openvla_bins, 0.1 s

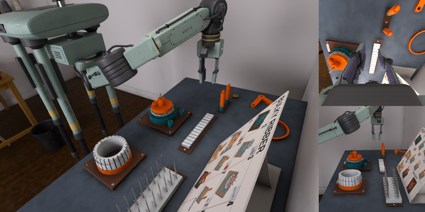R 196 -113 746, 9 82 56, 87 21 -45, 32. Base. Camera 516, -11 -82 -55

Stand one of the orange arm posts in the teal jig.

143 131 131 127 121 123 68 128 128 128
